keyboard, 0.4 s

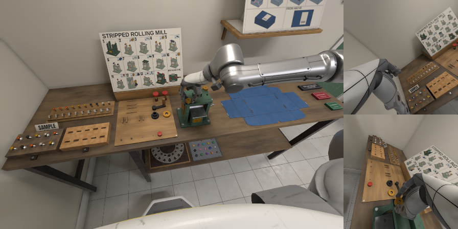R 78 427 425, 1 100 -1, -88 1 47, 15, tips 16 35 134, 26 68 135, 5 65 134, -11 46 60. L -569 156 219, 0 100 0, 16 0 -99, 104, tips 9 10 133, 25 -112 135, 6 -113 135, -11 -113 131. Base. Head -9 51. Camera 601, 0 78 62, 100 0 0

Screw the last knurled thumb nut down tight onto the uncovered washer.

R> r1 e45 x15
